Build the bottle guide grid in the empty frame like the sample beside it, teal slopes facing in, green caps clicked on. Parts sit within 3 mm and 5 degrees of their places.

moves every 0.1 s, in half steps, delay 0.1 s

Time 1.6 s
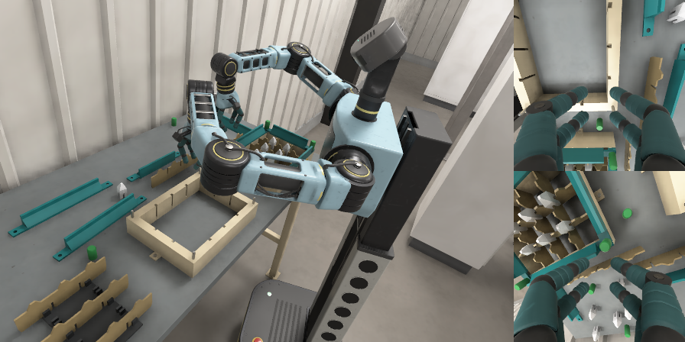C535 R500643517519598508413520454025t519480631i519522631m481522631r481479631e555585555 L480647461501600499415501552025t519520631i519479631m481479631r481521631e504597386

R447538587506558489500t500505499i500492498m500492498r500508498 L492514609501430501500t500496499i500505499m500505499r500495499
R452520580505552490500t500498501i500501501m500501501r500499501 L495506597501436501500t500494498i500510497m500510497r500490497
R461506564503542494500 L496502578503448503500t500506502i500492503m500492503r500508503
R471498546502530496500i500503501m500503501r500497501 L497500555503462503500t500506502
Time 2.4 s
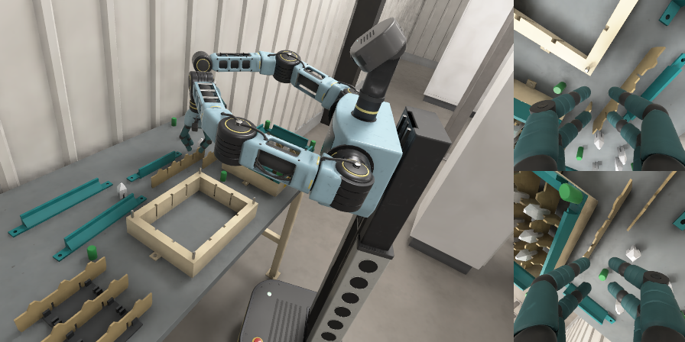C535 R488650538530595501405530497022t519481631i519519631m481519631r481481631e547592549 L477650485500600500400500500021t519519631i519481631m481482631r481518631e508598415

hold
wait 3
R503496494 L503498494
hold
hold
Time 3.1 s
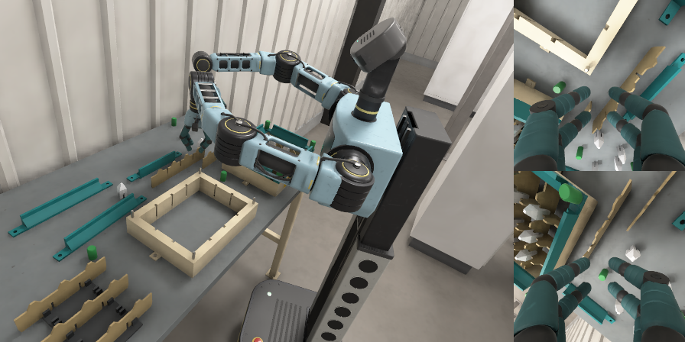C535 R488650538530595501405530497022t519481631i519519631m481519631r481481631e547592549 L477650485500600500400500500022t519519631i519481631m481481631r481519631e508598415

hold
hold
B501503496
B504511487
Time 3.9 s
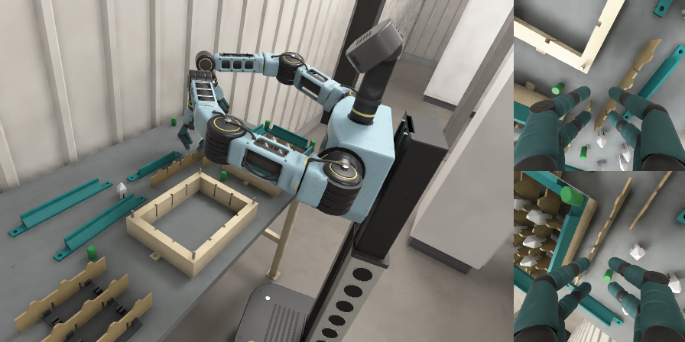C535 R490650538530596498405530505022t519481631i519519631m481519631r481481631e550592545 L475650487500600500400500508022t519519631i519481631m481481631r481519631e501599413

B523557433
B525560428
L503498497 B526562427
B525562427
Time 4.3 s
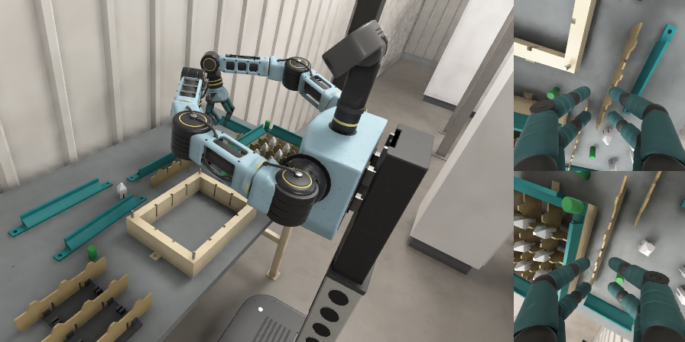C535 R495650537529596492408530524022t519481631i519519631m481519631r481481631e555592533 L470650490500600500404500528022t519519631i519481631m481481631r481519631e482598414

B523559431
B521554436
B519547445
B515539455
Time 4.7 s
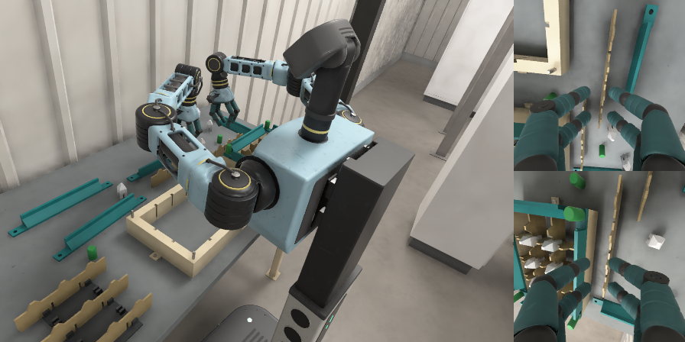C535 R499650536527595487414530542022t519481631i519519631m481519631r481481631e558592520 L466650494500600500411500546022t519519631i519481631m481481631r481519631e462598417

B510528467
B506517480
hold
hold
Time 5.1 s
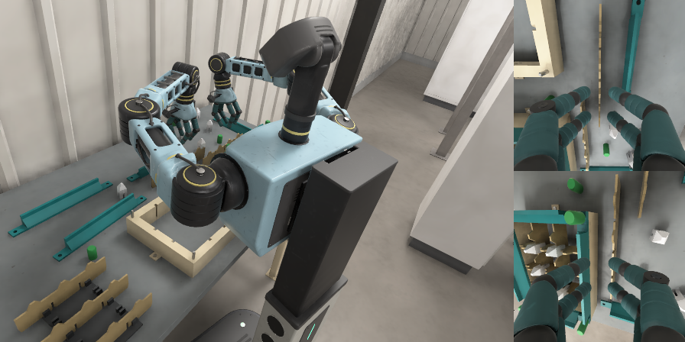C535 R501650535526595485418530549022t519481631i519519631m481519631r481481631e558591513 L464650497500600500416500554022t519519631i519481631m481481631r481519631e452598421

hold
hold
hold
hold
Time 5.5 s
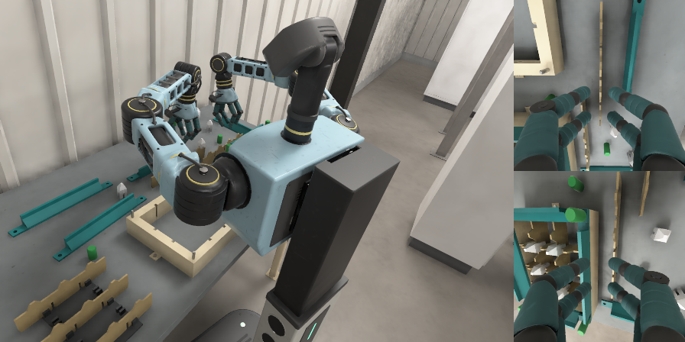C535 R502650536525596485418530549022t519481631i519519631m481519631r481481631e558591513 L465650497500600500416500554022t519519631i519481631m481481631r481519631e452598421

hold
hold
L499518496
L496540493
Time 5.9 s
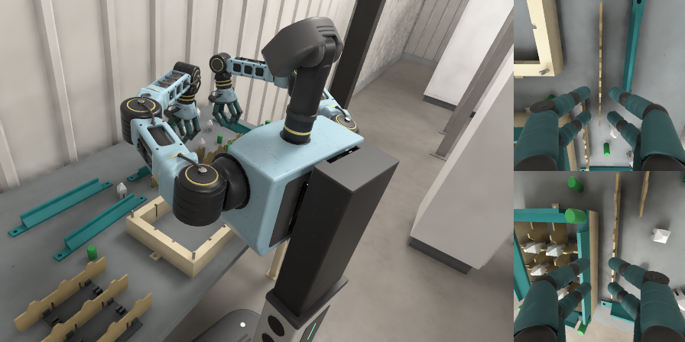C535 R501650535525595485418530549022t519481631i519519631m481519631r481481631e558592513 L465650497500600500416500554022t519519631i519481631m481481631r481519631e452598421

L495562491
L495572491
L497572494
L499568496
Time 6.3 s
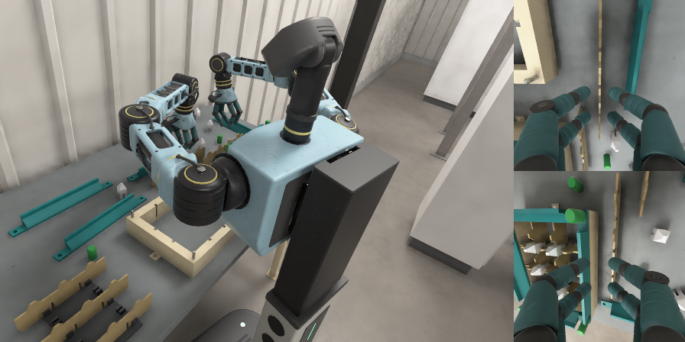C535 R501650535525595485418530549022t519481631i519519631m481519631r481481631e558592513 L464661496500600500416500554022t519519631i519481631m481481631r481519631e451603420

L500564494
L502562496t500496500i500505500m500505500r500495500
L499554496
L500542497t500496500i500505500m500505500r500495500
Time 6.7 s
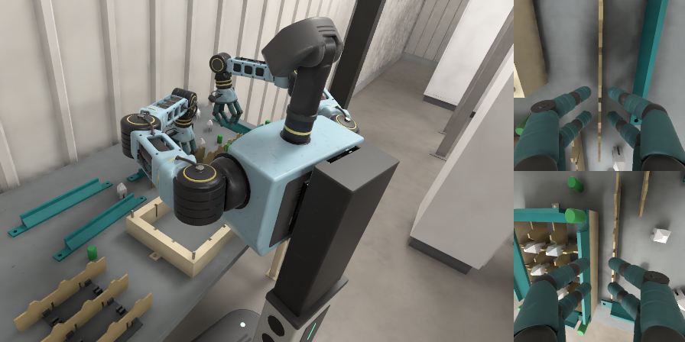C535 R501650535525595485418530549022t519481631i519519631m481519631r481481631e558591513 L464672496500600500416500554018t519517631i519483631m481483631r481517631e452608421

Lt500496500i500505500m500505500r500495500
L500510497t500496500i500505500m500505500r500495500
Lt500496500i500505500m500505500r500495500
Lt500496500i500505500m500505500r500495500
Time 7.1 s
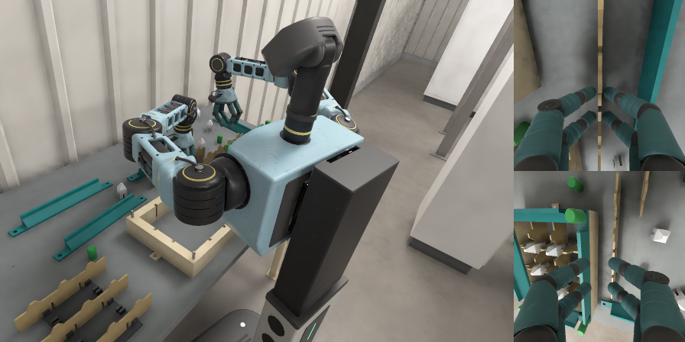C535 R501650535525595485418530549022t519481631i519519631m481519631r481481631e558591513 L463677496500600500416500554007t519512631i519489631m481489631r481511631e452611421

Lt500496500i500505500m500505500r500495500
L500496494t500496501i500501500m500501500r500499500
L499488496t500498499i500505498m500505498r500495498
L500476497t500494497i500512494m500512494r500487494
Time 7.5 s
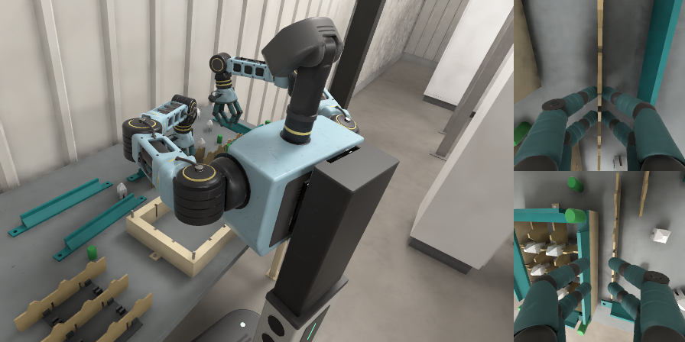C535 R501650535525595485418530549022t519481631i519519631m481519631r481481631e558591513 L464676496500600500416500554001t519509632i519491632m481491632r481509632e452611421

L500454497t500490494i500520490m500519490r500481490
L502432493t500489494i500520489m500520489r500480489
L506410480
L510400464
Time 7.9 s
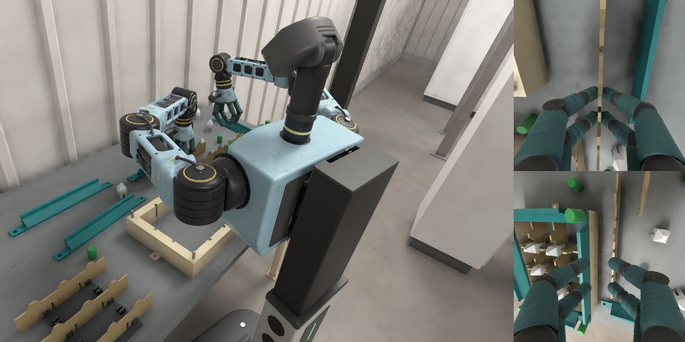C535 R501650536525595485418530549022t519481631i519519631m481519631r481481631e558591513 L463668496500600500416500554000t519508630i519493631m481493631r481507631e451608420

L516408438i500518490
L522422414
L526444396
L530462388
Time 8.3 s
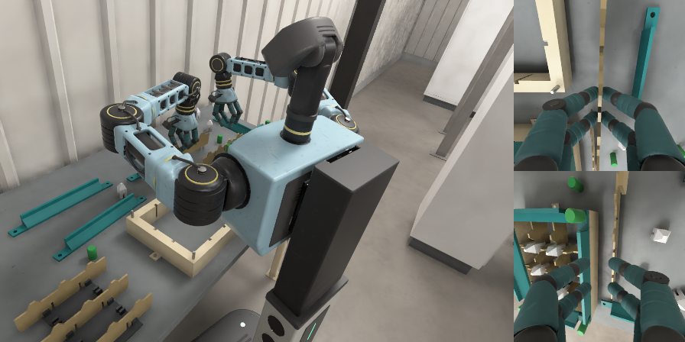C535 R501650535525595485418530549022t519481631i519519631m481519631r481481631e558592513 L467653485499600501416499554000t519508630i519493631m481493631r481507631e444600414

L533478382
L533490379
L533496379
L533504379
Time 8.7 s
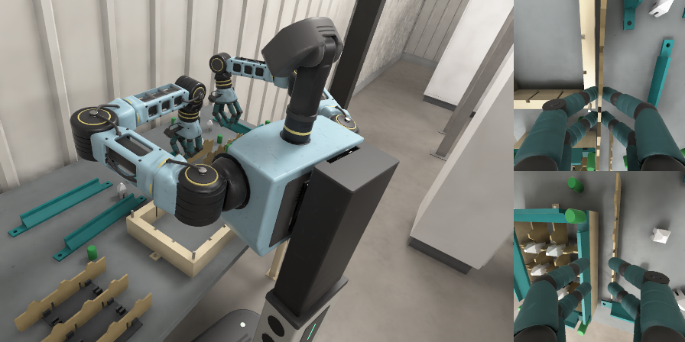C535 R501650535525595485418530549022t519481631i519519631m481519631r481481631e558592513 L472649466499600502416498554000t519508630i519493631m481493631r481507631e434598401

L534512381496500496500
L533520385
L528530398
L524540417
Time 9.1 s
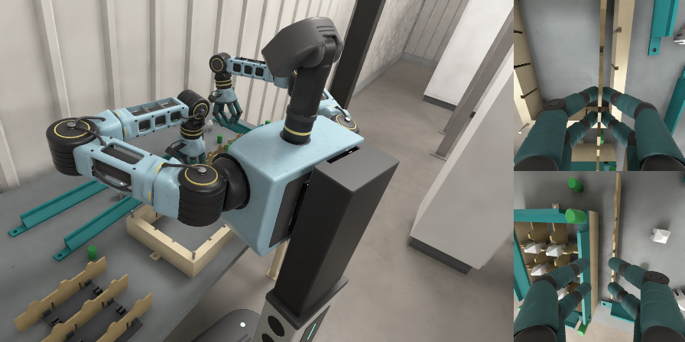C535 R501650535525595485418530549022t519481631i519519631m481519631r481481631e558592513 L478651446500600501416500554000t519508630i519493631m481493631r481507631e428600388

L516542444
L510536469
L505522487
L503510494
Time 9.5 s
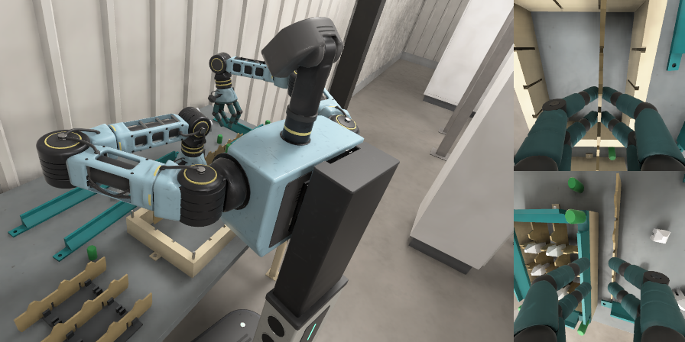C535 R501650535525595485418530549022t519481631i519519631m481519631r481481631e558592513 L480658437501600500416501554000t519508630i519493631m481493631r481507631e427603382

hold
hold
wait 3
L500500500
hold
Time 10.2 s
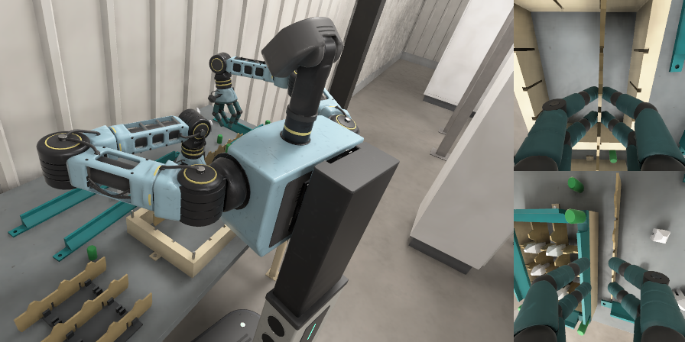C535 R501650535525595485418530549022t519481631i519519631m481519631r481481631e558592513 L481659436501600500416501554000t519508630i519493631m481493631r481507631e427604382

L501500501
hold
L501498499
hold
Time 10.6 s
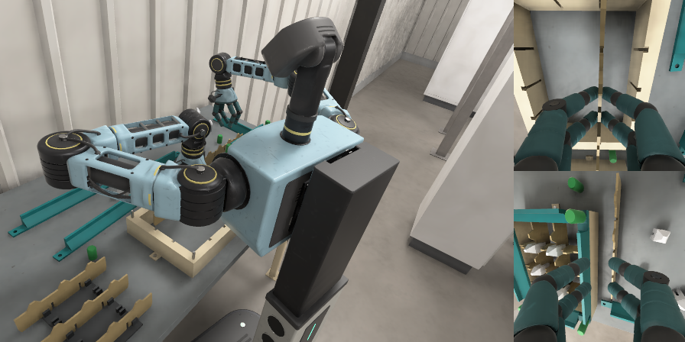C535 R501650535525595485418530549022t519481631i519519631m481519631r481481631e558592513 L481659437501600500416501554000t519508630i519493631m481493631r481507631e427604382

hold
R499518496 L500504497499498499500
R497540494 L499512496497496497500
R495562494 L499518496
R495572494 L500524497
R496572496 L501532499
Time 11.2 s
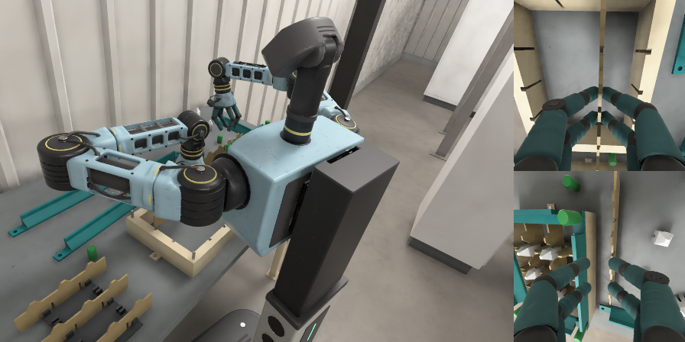C535 R501655535526595485418530549022t519481631i519519631m481519631r481481631e557594513 L480661436502600498415503552000t519508630i519493631m481493631r481507631e427605382

R500568497 L501540499
R501564499 L503546497
R503564497t500505500i500495500m500495500r500505500 L502546496
R503554497e486522497 L501538499
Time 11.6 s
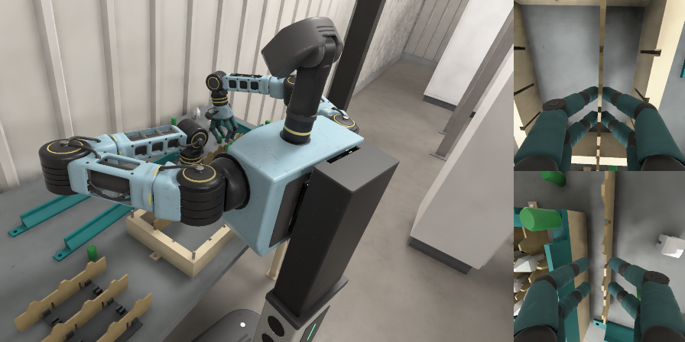C535 R500668535526595484418530549022t519481631i519519631m481519631r481481631e555600513 L480668436502600498415503552000t519508630i519493631m481493631r481507631e427608382

R501542499t500506500i500495500m500495500r500505500 L500528497
R501524499t500506500i500495500m500495500r500505500 L501516499
Rt500506500i500495500m500495500r500505500
Rt500506500i500495500m500495500r500505500
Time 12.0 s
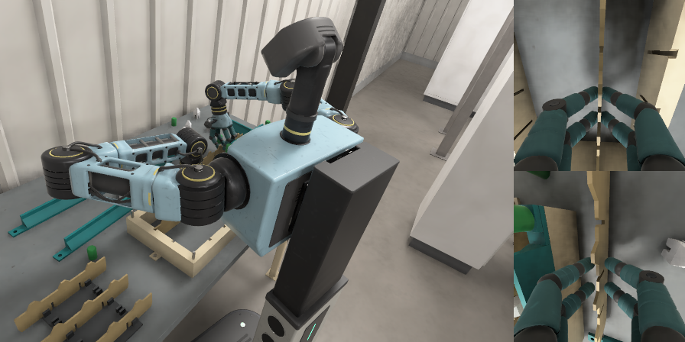C535 R500676535526595484418530549009t519488631i519514631m481514631r481487631e554604513 L480674436502600498415503552000t519508630i519493631m481493631r481507631e427611382

Rt500506500i500495500m500495500r500505500
Rt500501500i500497500m500497500r500505500
Rt500503499i500497499m500497499r500502499
Rt500507496i500490495m500490495r500508496
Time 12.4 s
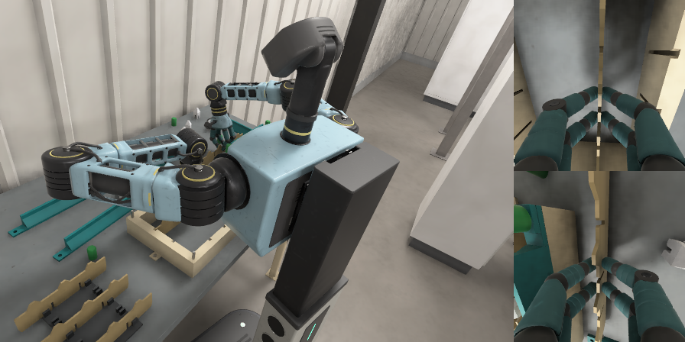C535 R500677535525595485418530549002t519492632i519510632m481510632r481492632e554604513 L481674436502600499415503552000t519508630i519493631m481493631r481507631e427611382

Rt500512494i500483491m500483491r500515492
Rt500514493i500479489m500480489r500518490
R501498499m500481490
Rt500512494
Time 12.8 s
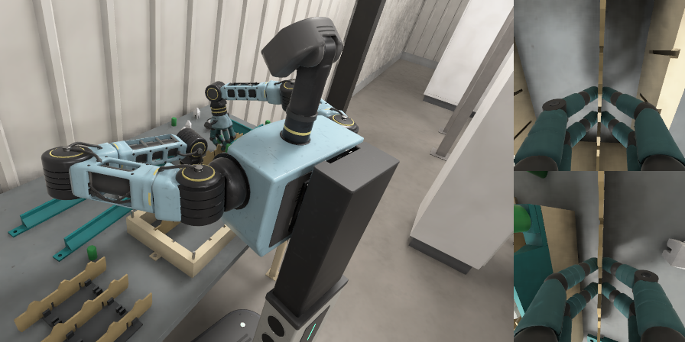C535 R500677535525595485418530549000t519494631i519509631m481508631r481493630e554604513 L480674436502600499415503552000t519508630i519493631m481493631r481507631e427611382

L500500497
R503498497
hold
R503492497 Lt500495498i500509496m500510495r500490495
R501482499 Lt500501500i500501500m500500501r500501500
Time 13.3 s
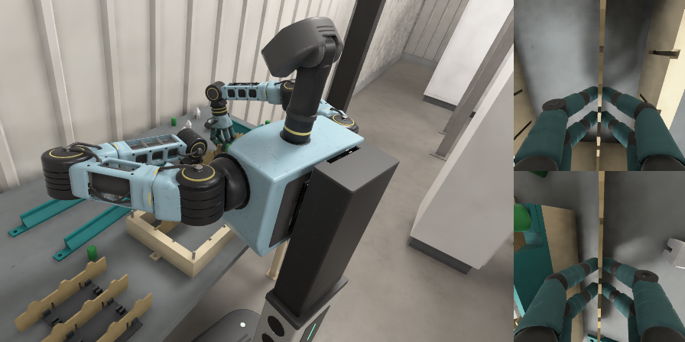C535 R500677535525595485418530549000t519494631i519509631m481508631r481493630e554604513 L480674436503600499415503552000t519508630i519493631m481493631r481507631e427611382

R501462499 L501498499t500502500i500498500m500498500r500502500
R500438497 L501496499t500504500i500496500m500496500r500504500
R500412492 L501488499t500504500i500496500m500496500r500504500
R501390483 L501478499t500502500m500497500
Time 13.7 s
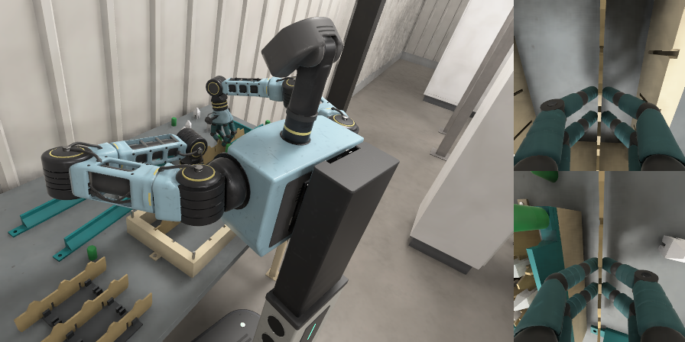C535 R500670535525596485418529549000t519494631i519509631m481508631r481493630e555601513 L480673436502600498415503552005t519512630i519490631m481490631r481511631e427611382

R501384463501500501500e521446502 L500462497i500496500m500497500r500503500
R499390438503500503500e528442501 L496442496t500501501e495468494
R498416409503500506500 L475434485t500506501i500493500m500494500r500506500
R496446387504500507500 L443440468
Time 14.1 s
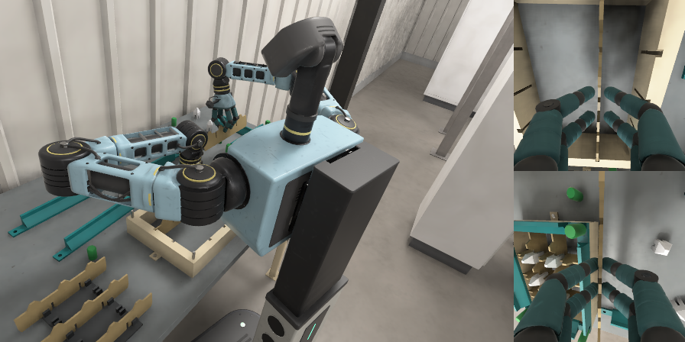C535 R500651528524596487417527549000t519494631i519509631m481508631r481493630e560592514 L480666436502600499415503552012t519514631i519486631m481486631r481514631e427608381

R495474371504500507500 L414456452t500504500
R494488364504500507500 L399470438
R494496364503502509500e503486497 L395482428501500501500
R494498364503502509500e492484494 L398490423
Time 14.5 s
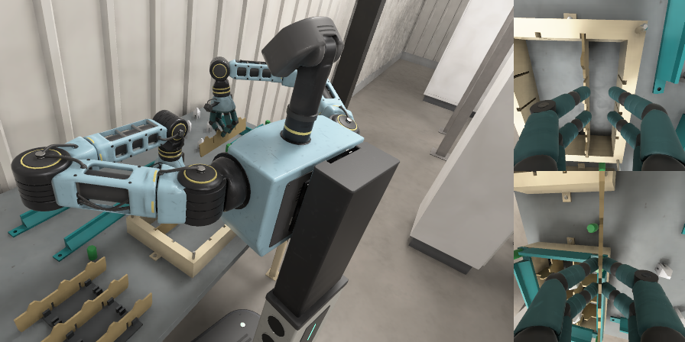C535 R499646506519598490416521550000t519494631i519509631m481508631r481493630e565588514 L465659428503600499415503552022t519519631i519481631m481482632r481519631e425603366

R496500364503500509500e482484492 L403494416500502503500
R496498364503500509500e472488490 L408498410
R495500365503500509500e464486487 L414500405
R494500364503502509500e454484483 L419500401498500504500
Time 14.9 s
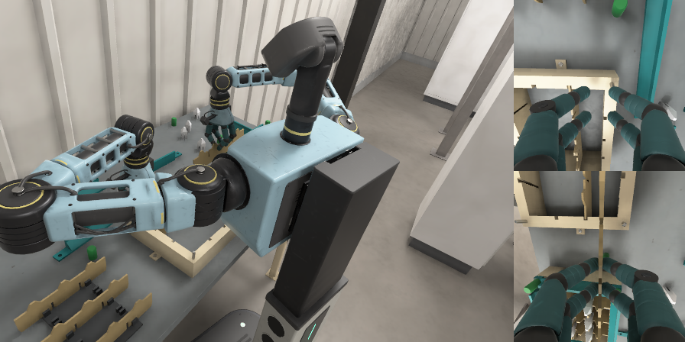C535 R498646483513599493415515551000t519494631i519509631m481508631r481493630e563585513 L449657413503600500415502553022t519519631i519481631m481482632r481519631e430602341

R494500364504500510500e444478475 L425500395
R496500364504500510500 L430500390
R496500364504500510500 L438502386
R496500364501500510500 L446502383
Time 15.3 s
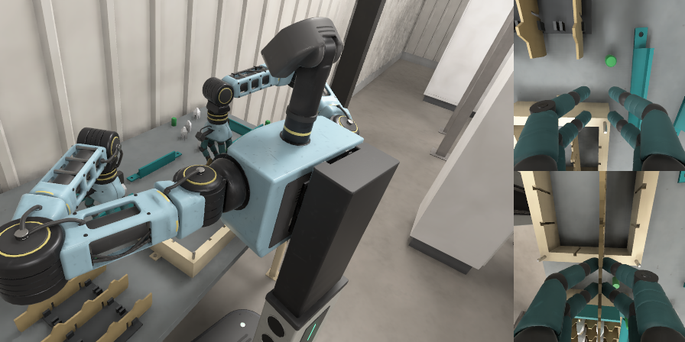C535 R496646460508600497415509551000t519494631i519509631m481508631r481493630e554581509 L435658395501600501415501553022t519519631i519481631m481482632r481519631e442602321

R496506367501500510500 L452506381e593498424
R496520370503500509500i500479489r500516492 L459508380500502503500e599502433
R497538385503500509500 L469514384e594502445
R499558411501500507500 L478518394e584500458
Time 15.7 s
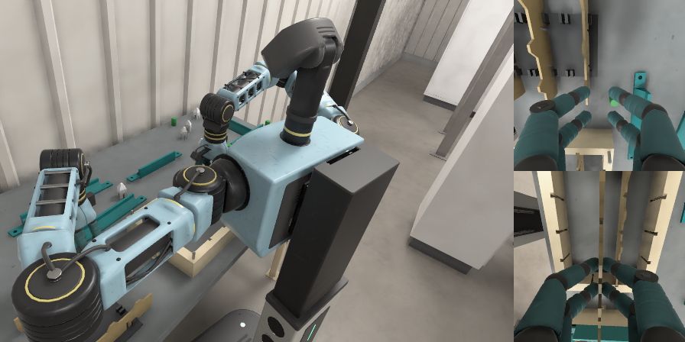C535 R495648437503600500414503552000t519494631i519509631m481508631r481493630e540578500 L427659375501600501415500553022t519519631i519481631m481482632r481519631e459602307

R501564445 L486522417497500503500
R502558473 L493524446
R503540489 L498520472
L501512486
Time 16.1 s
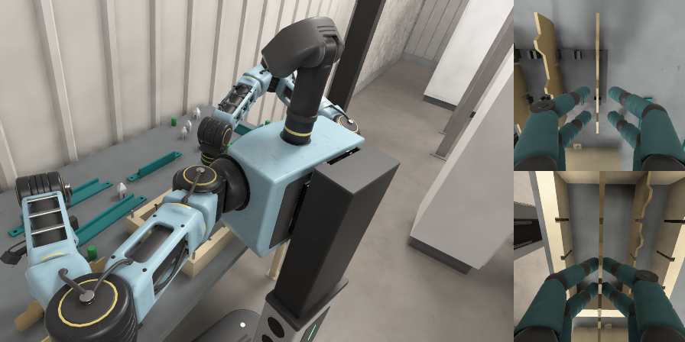C535 R495658428501600500414500552000t519494631i519509631m481508631r481493630e530580492 L424663361500600501416500554022t519519631i519481631m481482632r481519631e471601301

hold
L503500497
hold
hold
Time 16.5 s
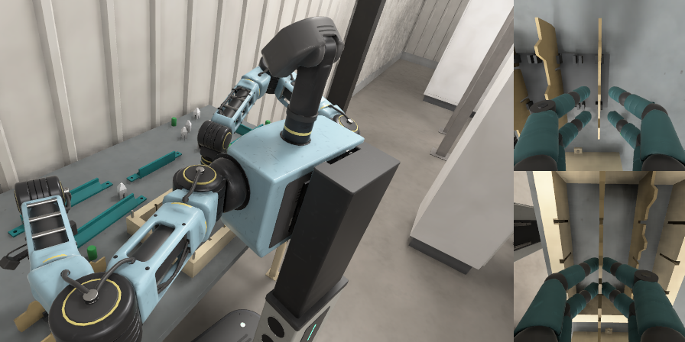C535 R495660427500600500414501552000t519494631i519509631m481508631r481493630e529581492 L424664360500600500415500553022t519519631i519481631m481482632r481519631e473601301

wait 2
R503500503 L504498502
hold
R504500502501500501500
hold
